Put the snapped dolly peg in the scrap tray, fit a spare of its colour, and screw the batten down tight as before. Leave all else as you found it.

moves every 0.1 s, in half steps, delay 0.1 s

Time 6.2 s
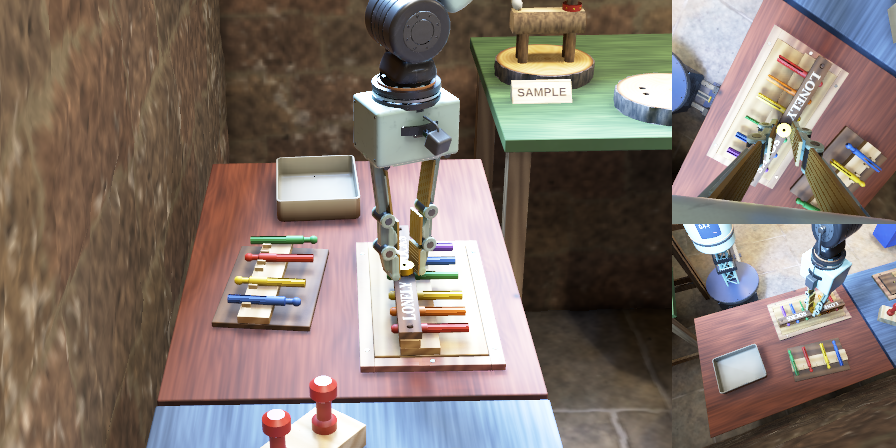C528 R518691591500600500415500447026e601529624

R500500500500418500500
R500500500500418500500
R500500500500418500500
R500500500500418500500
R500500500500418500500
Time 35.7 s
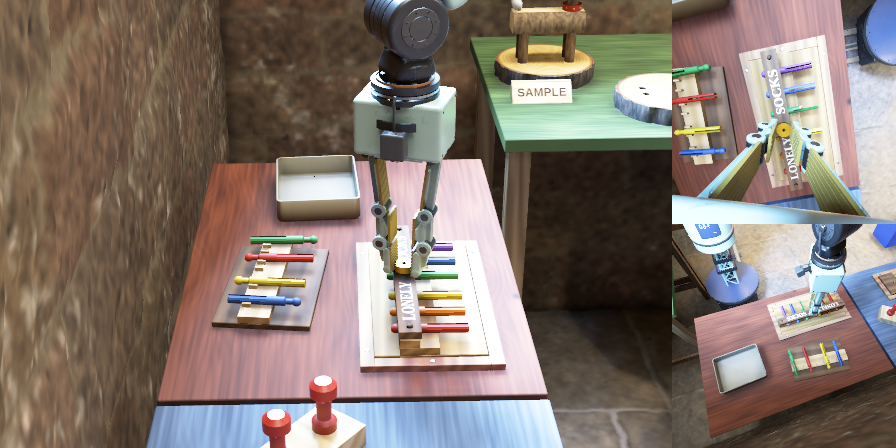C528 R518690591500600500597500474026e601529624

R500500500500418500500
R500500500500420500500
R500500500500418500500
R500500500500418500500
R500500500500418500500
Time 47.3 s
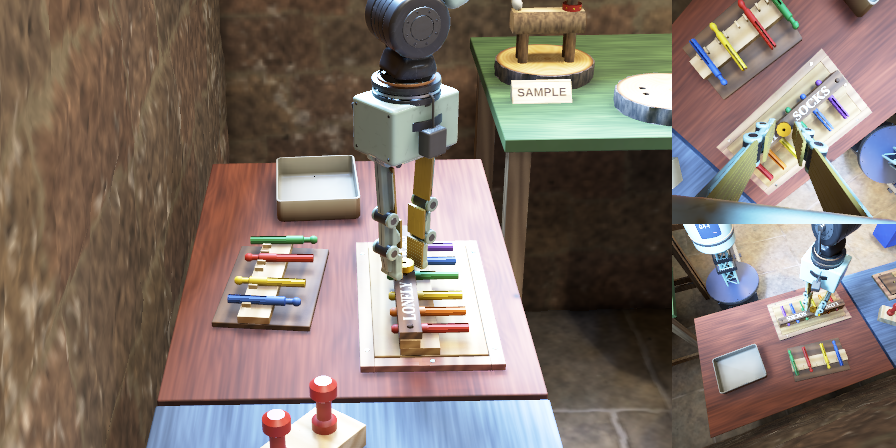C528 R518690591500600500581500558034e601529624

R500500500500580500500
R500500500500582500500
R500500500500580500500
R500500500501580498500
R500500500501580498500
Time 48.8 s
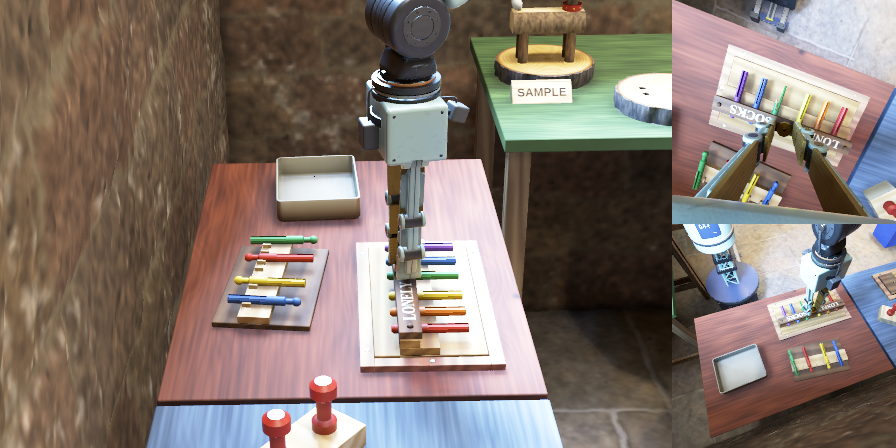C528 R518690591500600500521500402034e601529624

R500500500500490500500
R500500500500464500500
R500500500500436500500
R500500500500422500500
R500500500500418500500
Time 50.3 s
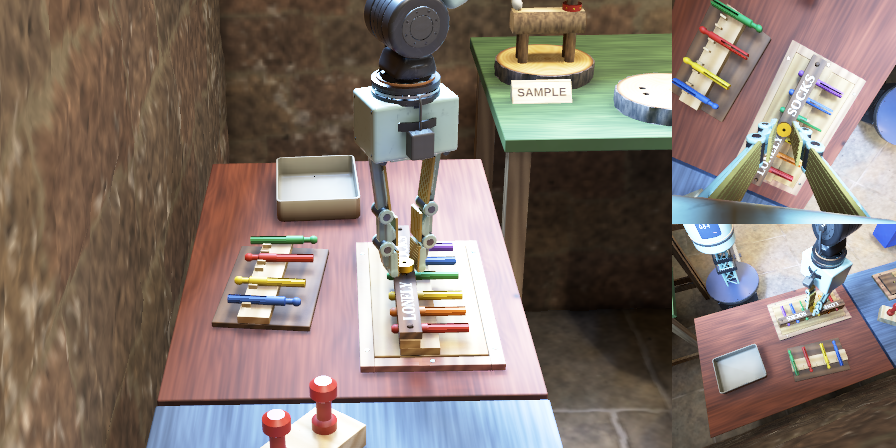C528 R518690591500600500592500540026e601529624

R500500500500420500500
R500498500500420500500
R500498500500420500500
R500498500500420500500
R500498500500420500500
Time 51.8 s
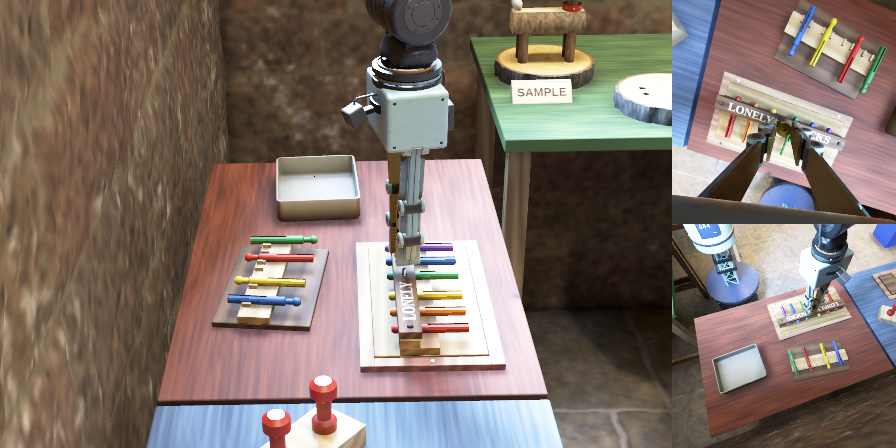C528 R518685593499600501482499598026e603525626

R503492594501536498500
R501498599501540498500
R500500601501540498500
R503498600503540499500
R503502600503540499500
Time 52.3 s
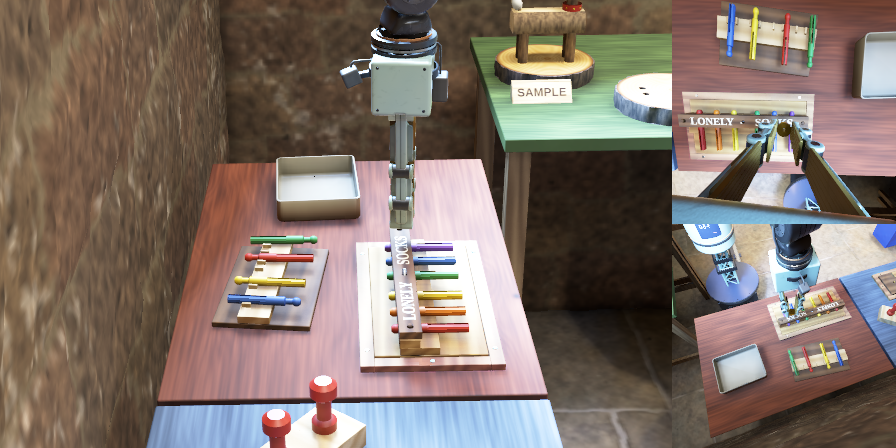C528 R519683617500600498515502599026e603519641

R504508598503540499500
R503518594503540499500
R501542580503540499500
R500562565504536499500
R500572540504526501500
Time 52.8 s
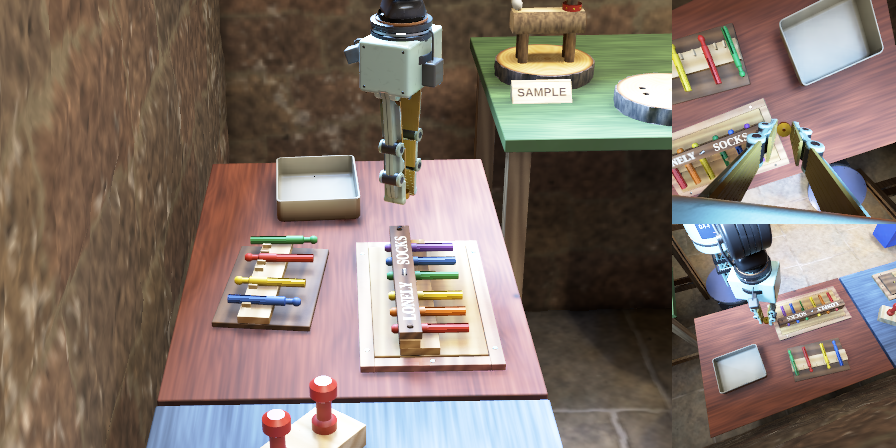C528 R519689644501600498554501584026e598520657

R501564517504516501500
R503550505
R502534501
R501516498499500502500
hold
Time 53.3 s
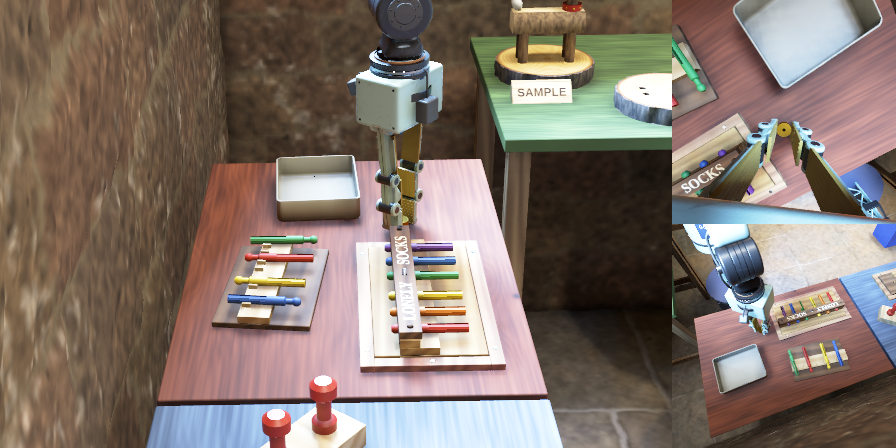C528 R519703648501600500562499578026e594527658

R500502500
hold
R500502500500500500512
hold
hold
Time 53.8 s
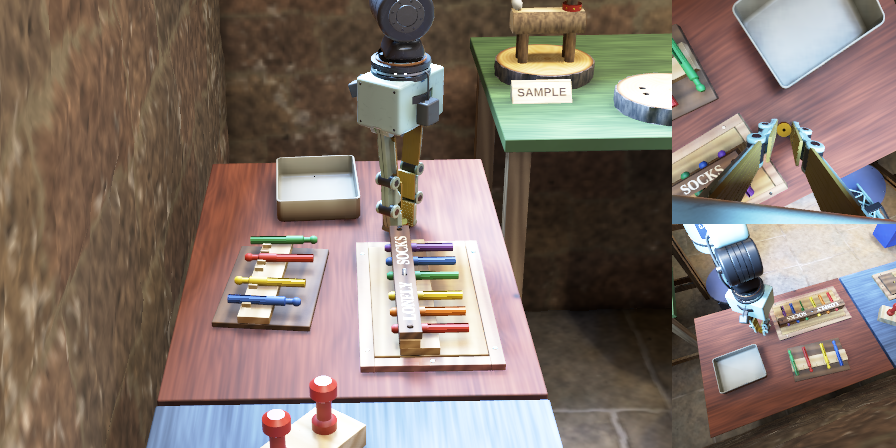C528 R519703648500600500563500578026e593527658

hold
R500496500
R500480500
R501460498500502500500
R501438492500514500500
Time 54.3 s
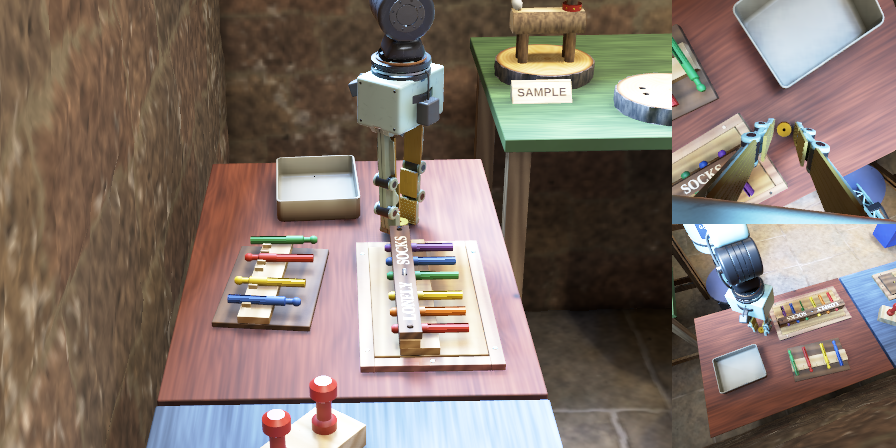C528 R519702648500600500562500578038e594526658

R499426479500528500500
R499430453501538498500
R498444428501540498500
R498470411501540498500
R498486405501540498500
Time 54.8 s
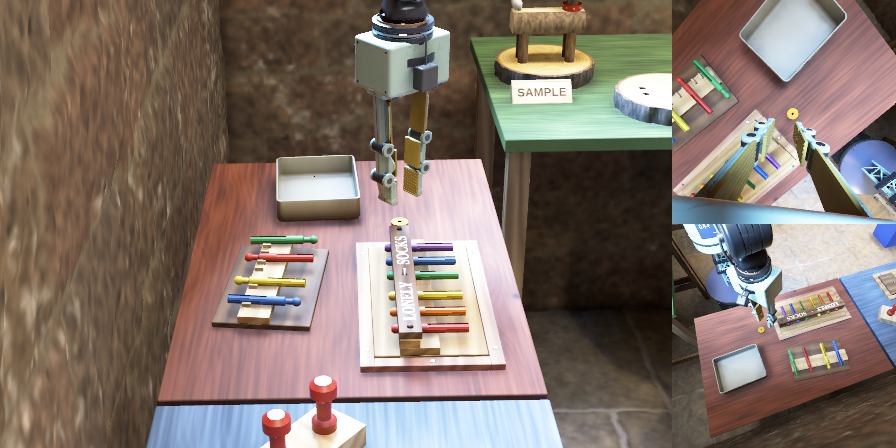C528 R519684636499600500582500557038e602517650

R495498399498540499500
R498500398498540499500
R499500401498540499500
R499504401498540499500
R498504405497540501500
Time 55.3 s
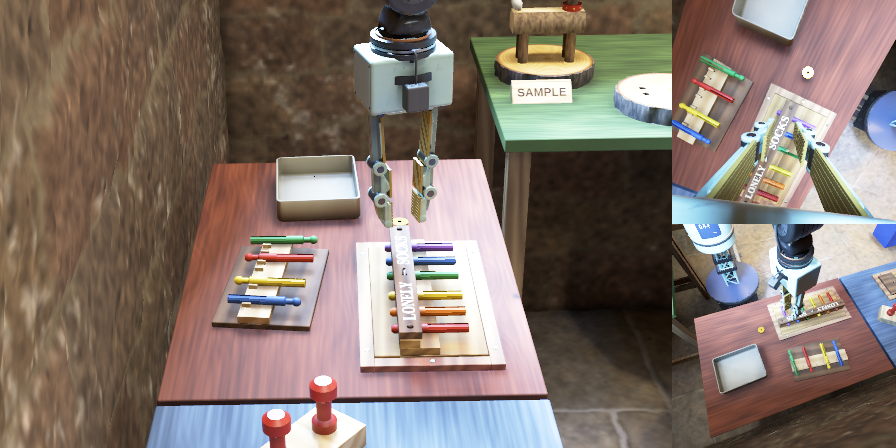C528 R518683612500600501597499526038e603520637

R496506408497536501500
R500514430497522501500
R499518453
R499512479
hold
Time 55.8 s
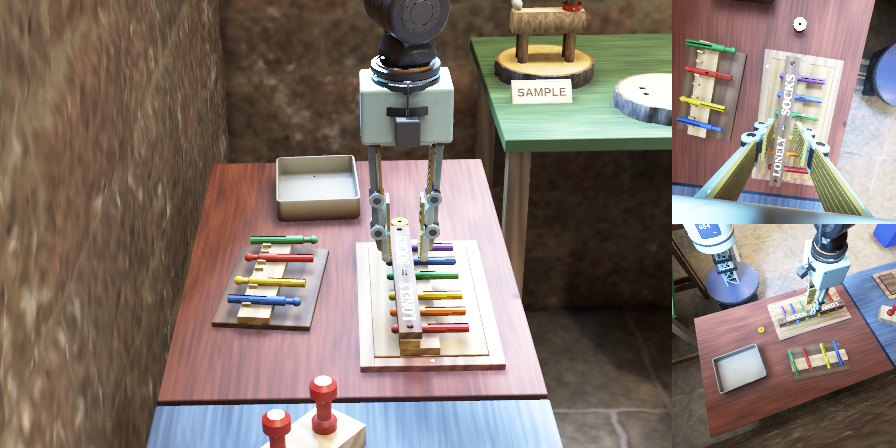C528 R518686592500600501600500500038e603526625

hold
hold
R500516500
R502532501
R502540501
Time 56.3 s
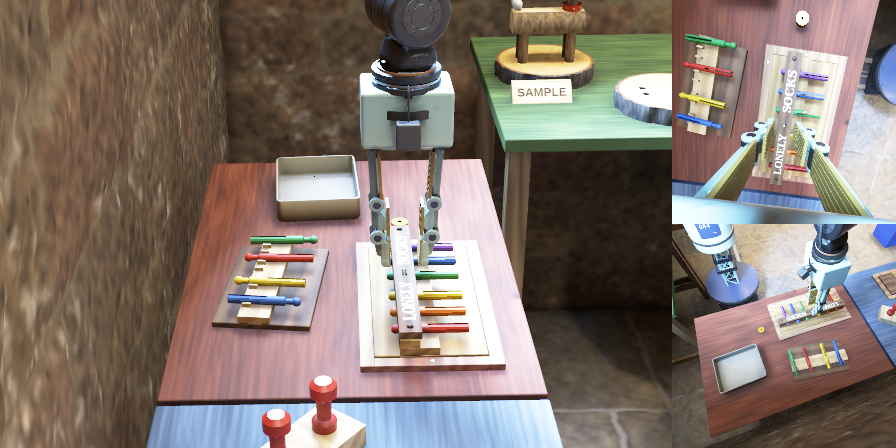C528 R518687591500600500600500501038e602527625

R500532500
R498518499
hold
hold
hold
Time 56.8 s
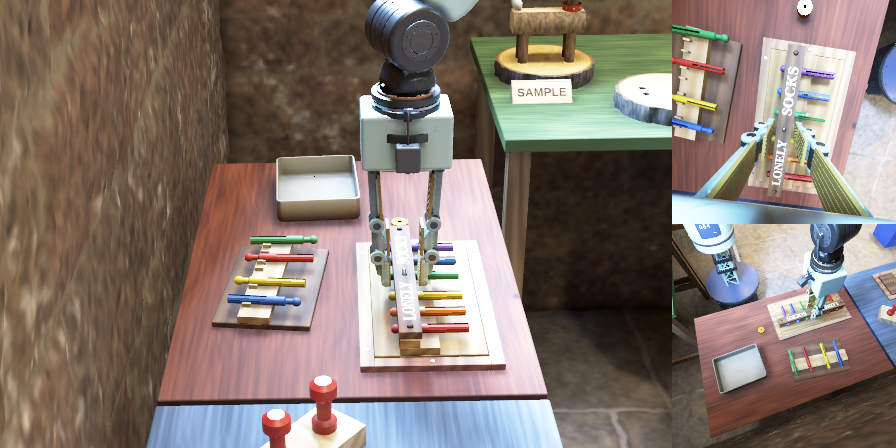C528 R518694591500600500600500501038e600531624

R500500500500500500484
hold
hold
hold
hold
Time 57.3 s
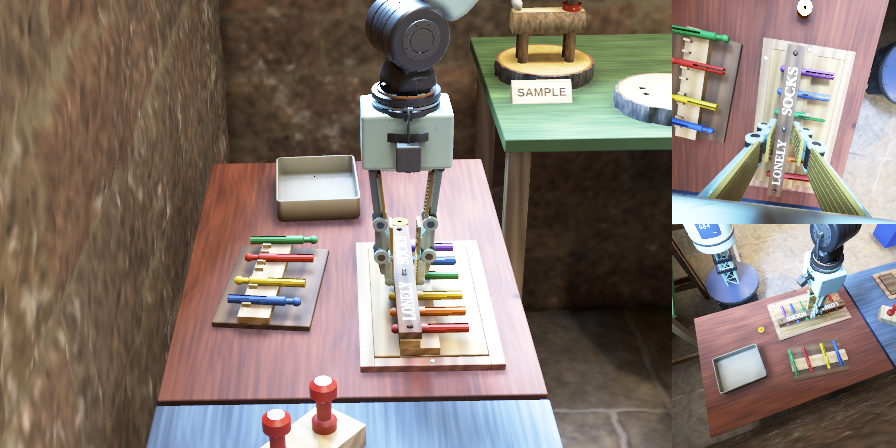C528 R518694591500600500600500501029e600531624

hold
hold
R500488500
R500474500
R501464503
R503464509
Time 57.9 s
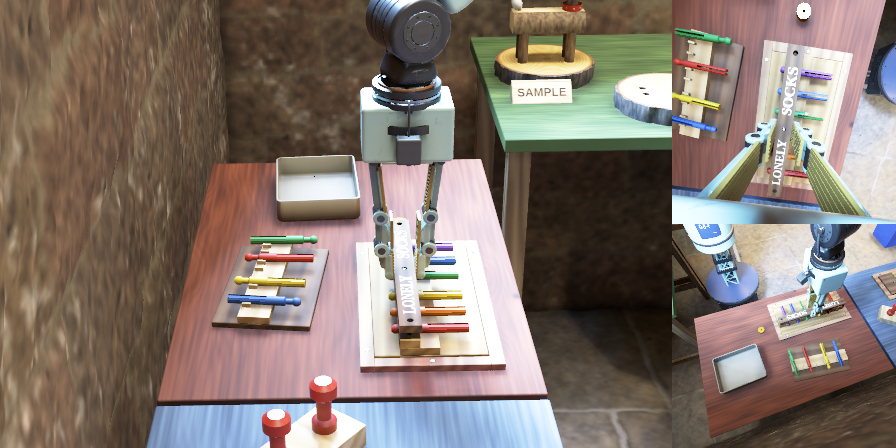C528 R518691591500600499600500501029e601529624

R510466533
R518468561
R524478586
R528488600
R530498602
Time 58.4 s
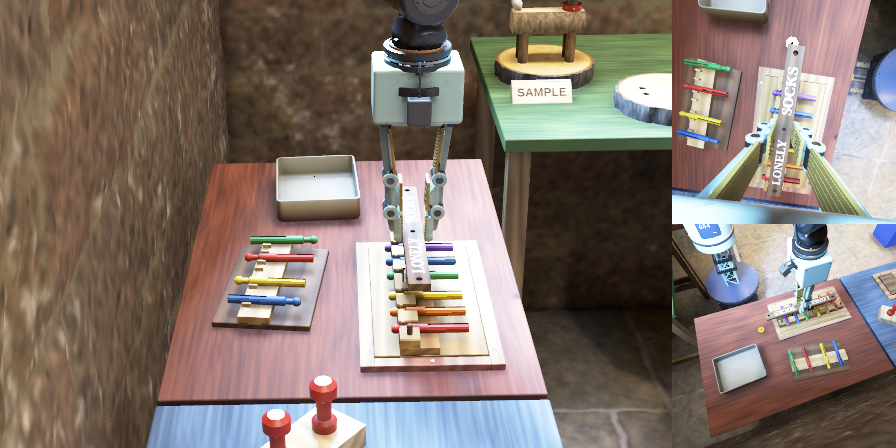C528 R522683605499600499600501501029e605519632

R531500605503502497500
R531500605
R531500605
R529498604
R531498605
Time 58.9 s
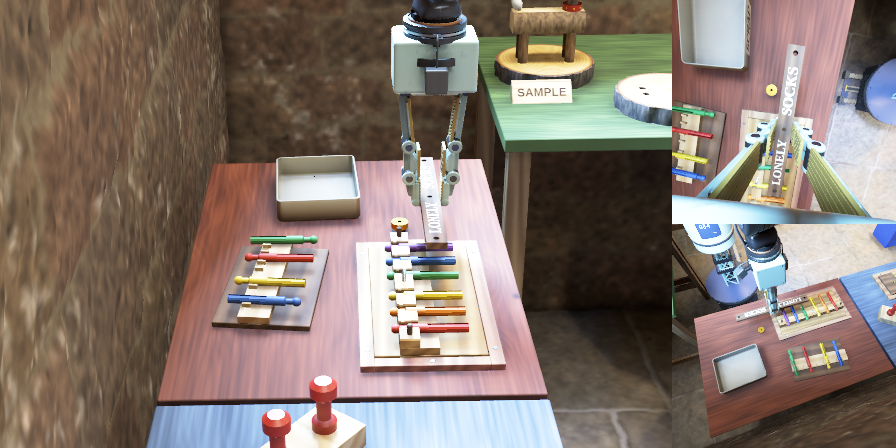C528 R531683633499600499600501500029e607511649

R530500602
R530500602
R530504602
R530514602
R527536591
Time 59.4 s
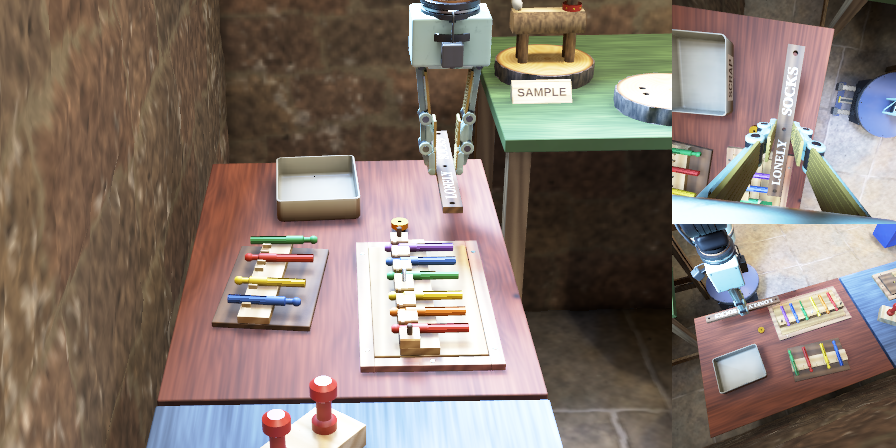C528 R539684661499600499600501500029e610505665

R522560575
R513576544
R505574518
R501556503
R500538500
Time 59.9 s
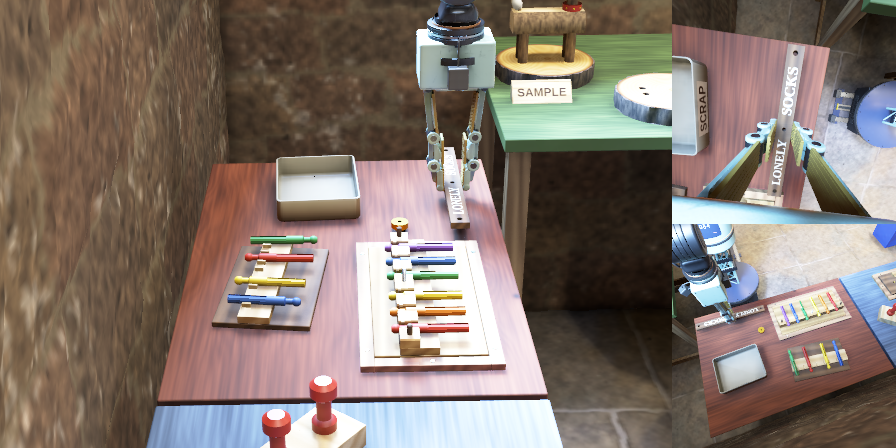C528 R543700675501600499600499500029e603512676

R500518500
hold
hold
hold
R501502498500498500510
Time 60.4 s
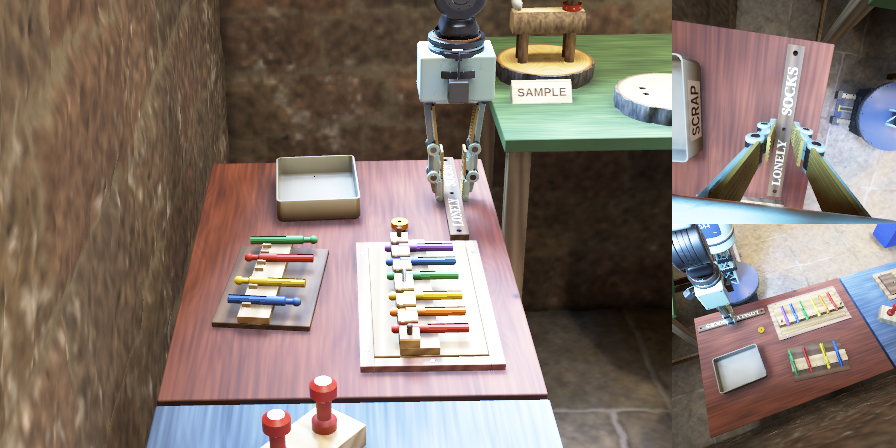C528 R543703675500600500600500500029e600516675

hold
R500502500500500500500
hold
R500488500
R500468500
